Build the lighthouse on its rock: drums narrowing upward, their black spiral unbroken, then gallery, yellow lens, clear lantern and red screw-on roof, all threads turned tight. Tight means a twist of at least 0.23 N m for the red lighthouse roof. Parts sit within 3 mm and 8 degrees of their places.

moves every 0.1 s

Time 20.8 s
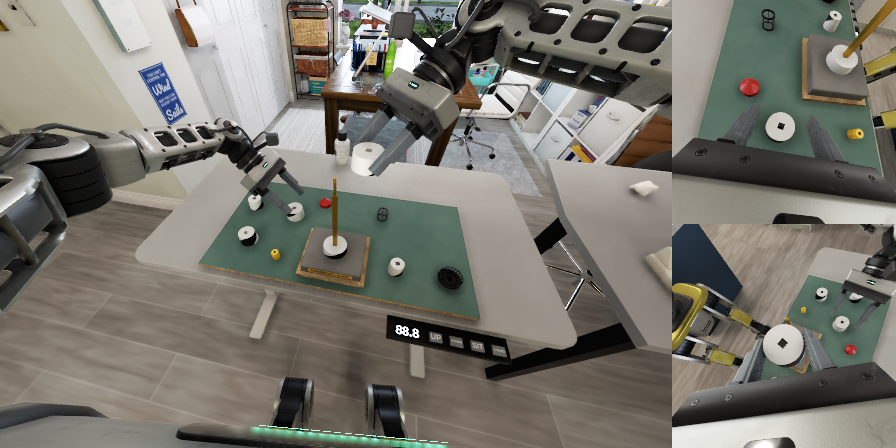C548 R512554328436571470458500591051e596520293 L476605359567571478468500405067e418544305 E504549

R475499492500483500500
R477501493500486500500
R482502495500491500500
R488501497500495500500
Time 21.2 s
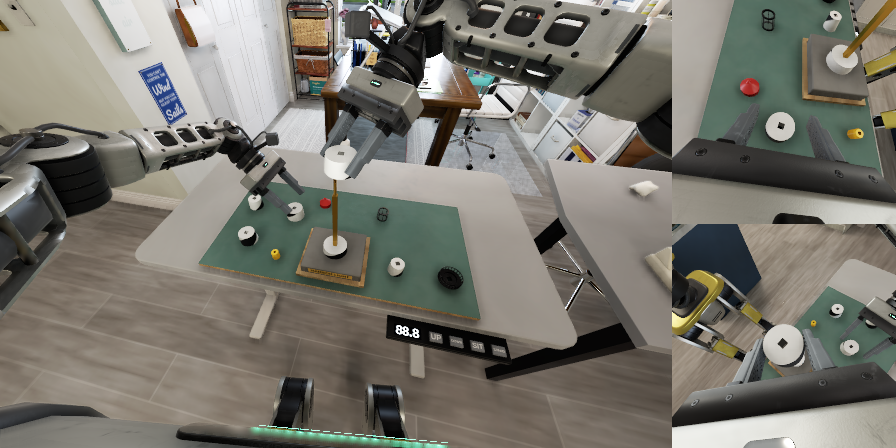C548 R501554324445570455437500578051e584521300 L476605359567571478468500405067e418544305 E504549

R494501499
hold
hold
hold
R501503500 L500503500500500499496
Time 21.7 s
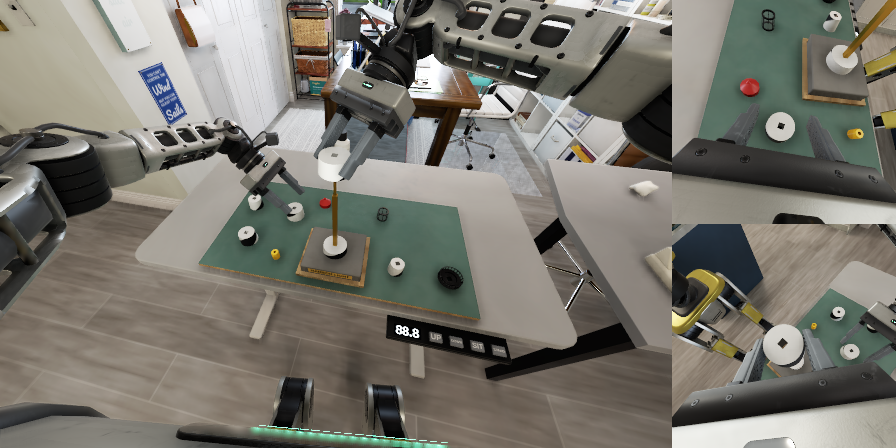C548 R499554324446570454436500576051e582521300 L476605359567571478468500405067e418544305 E504549

R501506500 L500507500
R500507500500499500500 L500512500500500500496
R500508500 L499516500
R500513500 L499518499
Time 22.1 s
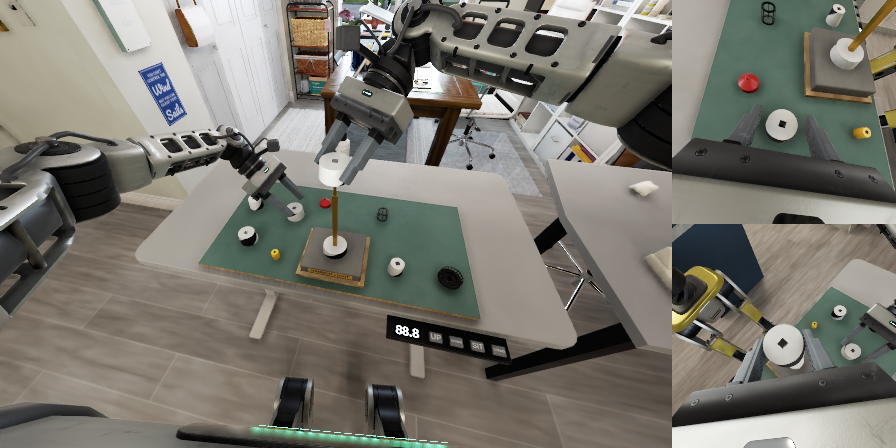C548 R500557324446571454435500576051e582523300 L475610359567571478468500405059e419547306 E504549

R500520500e503506499 L500516500500500500496
R500525500 L500512500
R500528500 L500507500500500500496
R500533500
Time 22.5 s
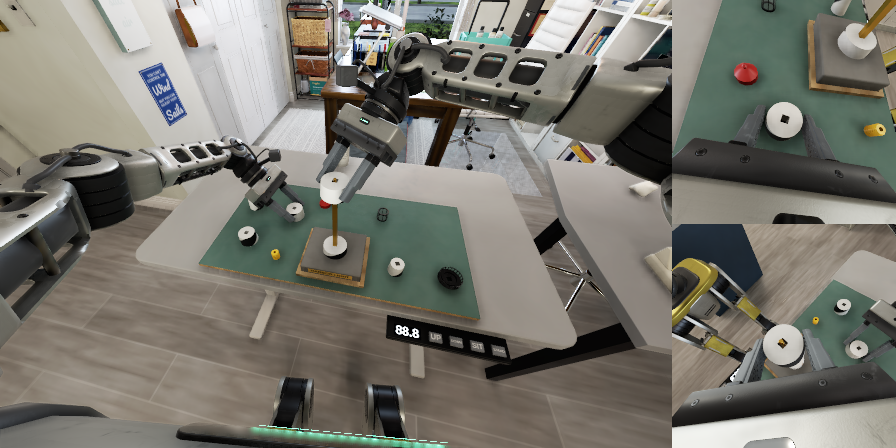C548 R499567324446570453435500576051e582527301 L475615358567571478468500405051e422550306 E504549

R501539502 L501501500500500500496
R501544502
R500547502 L500500500500500500496
R500547502e495522500
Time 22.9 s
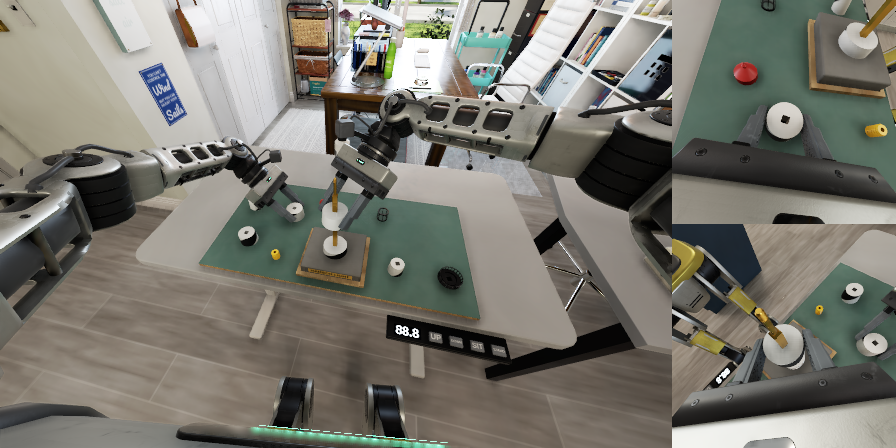C548 R499586324446570453435500576051e581537301 L475615358567571478468500405046e422550306 E504549

R501544502e496519499 L500500500500500500496
R501536502
R500527502
R500516502
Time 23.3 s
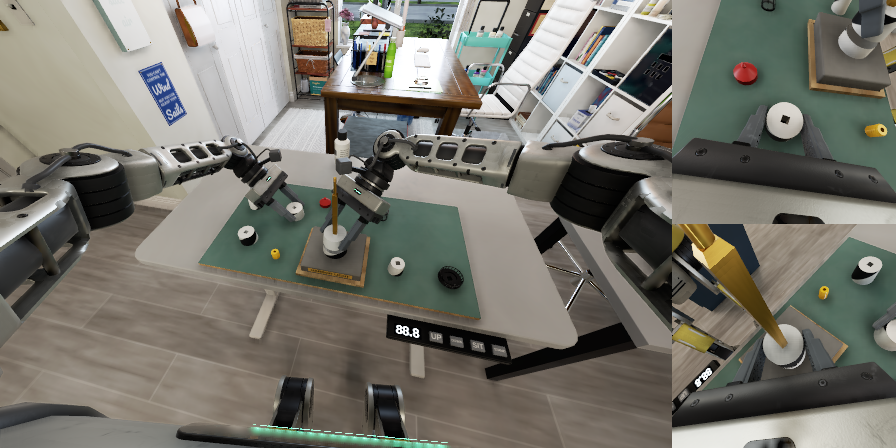C548 R499601324446570453435500576051e579544301 L475615358567571478468500405046e421550306 E504549

R501508502
hold
hold
R501502502501501500516 L500500501
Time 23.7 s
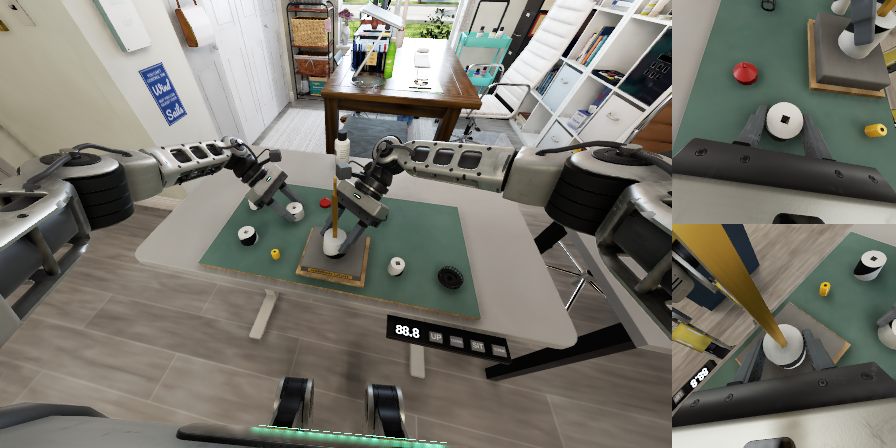C548 R499603324446570453435501576051e579545301 L475615358567571478468500405046e421550306 E504549

hold
hold
hold
R500498500
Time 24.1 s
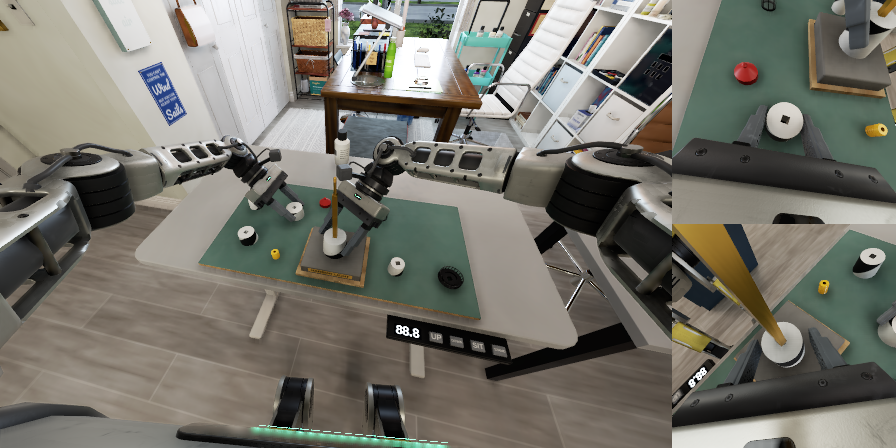C548 R500604324446570454435500576067e579545301 L475615359567571478468500405046e422550306 E504549

hold
hold
hold
R502497502
R505493505
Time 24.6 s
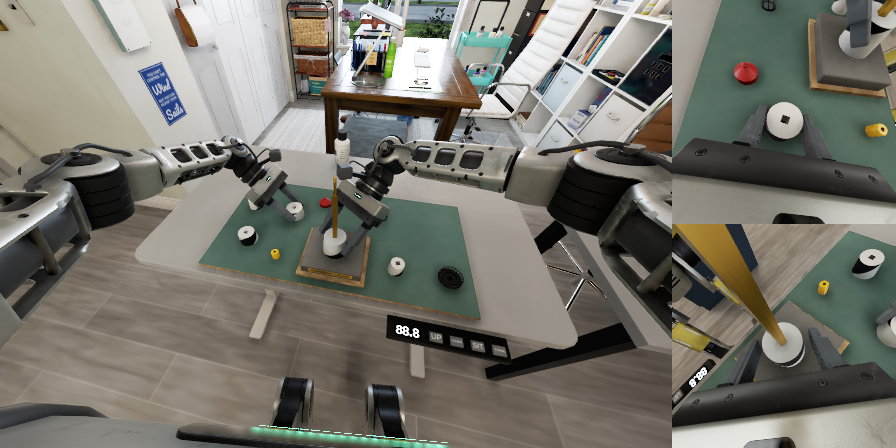C548 R500603325446570454435500576067e579545301 L475615359567571478468500405046e422550306 E504549

R511487508
R518480511500499499500
R522478511501496498500
R523482507503492497500
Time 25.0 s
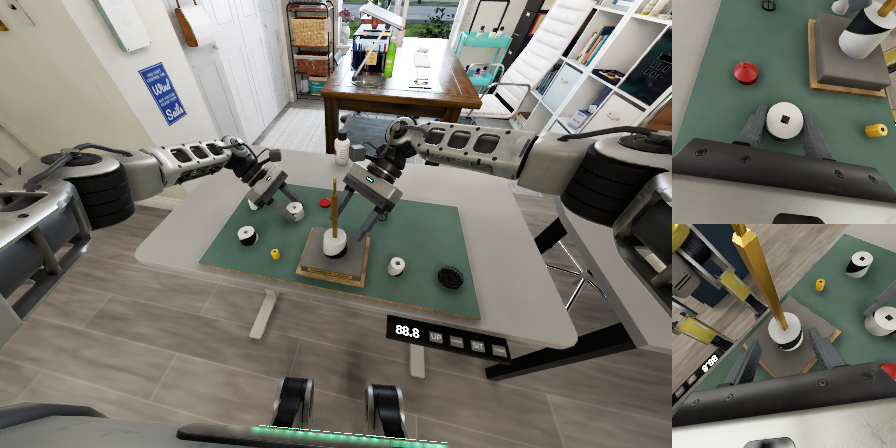C548 R507595329448572454434500575067e581541301 L475615359567571478468500405046e422550306 E504549

R521489501504488496500
R517495498505485496500
R514499495506483495500
R513500494507482495500
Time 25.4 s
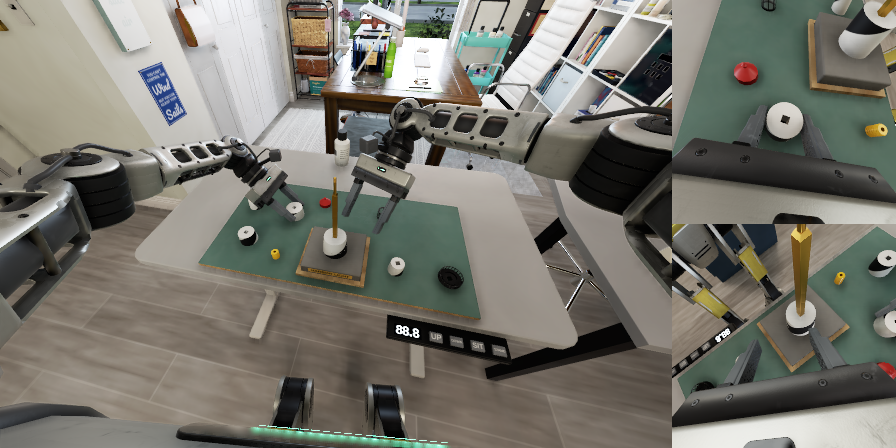C548 R515592328463578450419499559067e581537301 L475615358567571477468500405046e422550306 E504549

R512502493507482495500e497489501 L500497500
R512503493507483496500e499488501 L500491499
R512503492507483496496e501491500 L501482498
R512503493507482497500 L502471497500499500500
